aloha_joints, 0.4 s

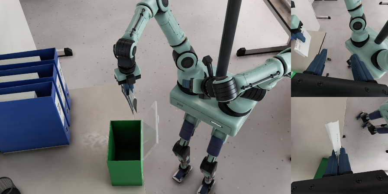R joints 43 5 56 98 -25 80 -44, 348 -223 193, 1 0 -100, -88 48 -1, 6. L joints 29 10 55 91 24 94 70, 263 27 316, -41 -66 -63, -73 65 -22, 61. Torso joints 341. Camera 1009 385 1154, -52 -41 -75, -60 80 -2
[0.514, 0.167, 0.953, 1.581, 0.411, 1.638, 1.218, 0.65, 0.755, 0.088, 0.980, 1.718, -0.441, 1.400, -0.774, 0.07, 0.341]

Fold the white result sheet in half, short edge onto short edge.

[0.536, 0.199, 0.930, 1.758, 0.715, 1.373, 1.320, 0.59, 0.758, -0.239, 0.979, 1.758, -0.158, 1.525, -1.060, 0.08, 0.341]
